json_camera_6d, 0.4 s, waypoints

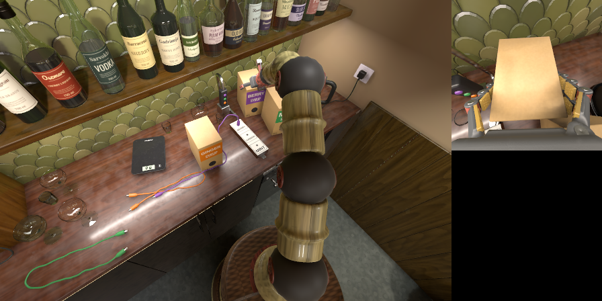R 146 -360 1149, -14 -14 98, 97 -23 11, 113. Base. Camera 922, 0 -56 -83
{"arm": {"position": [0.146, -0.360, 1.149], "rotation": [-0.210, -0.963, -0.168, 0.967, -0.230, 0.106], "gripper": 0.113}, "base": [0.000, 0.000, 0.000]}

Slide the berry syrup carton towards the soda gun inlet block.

{"arm": {"position": [0.134, -0.365, 1.145], "rotation": [-0.169, -0.974, -0.154, 0.970, -0.192, 0.147], "gripper": 0.107}, "base": [0.000, 0.000, 0.000]}
